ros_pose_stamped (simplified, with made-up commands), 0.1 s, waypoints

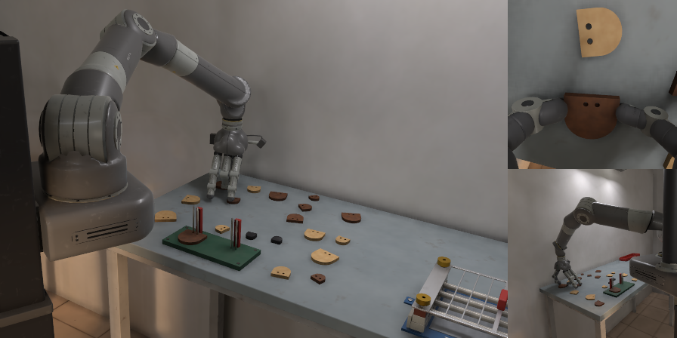R 609 395 14, 0 0 -100, -70 -71 0, 49, tips 0 -38 162, 30 116 164, 0 34 161, -30 115 165. Base. Camera -206 -921 638, 53 77 -35, 83 -55 5
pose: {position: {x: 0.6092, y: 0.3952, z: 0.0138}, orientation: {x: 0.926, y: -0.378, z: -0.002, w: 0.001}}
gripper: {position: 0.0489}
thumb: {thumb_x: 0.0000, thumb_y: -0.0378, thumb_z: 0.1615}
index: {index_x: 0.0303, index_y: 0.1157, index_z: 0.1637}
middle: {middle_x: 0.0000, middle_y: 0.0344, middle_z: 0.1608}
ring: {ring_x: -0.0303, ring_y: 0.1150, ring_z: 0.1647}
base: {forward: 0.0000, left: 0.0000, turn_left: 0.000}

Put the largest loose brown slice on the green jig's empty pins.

pose: {position: {x: 0.6092, y: 0.3952, z: 0.0178}, orientation: {x: 0.926, y: -0.377, z: -0.002, w: -0.001}}
gripper: {position: 0.0336}
thumb: {thumb_x: 0.0000, thumb_y: -0.0314, thumb_z: 0.1581}
index: {index_x: 0.0303, index_y: 0.1082, index_z: 0.1694}
middle: {middle_x: 0.0000, middle_y: 0.0249, middle_z: 0.1575}
ring: {ring_x: -0.0303, ring_y: 0.1110, ring_z: 0.1678}
base: {forward: 0.0006, left: 0.0000, turn_left: 0.000}
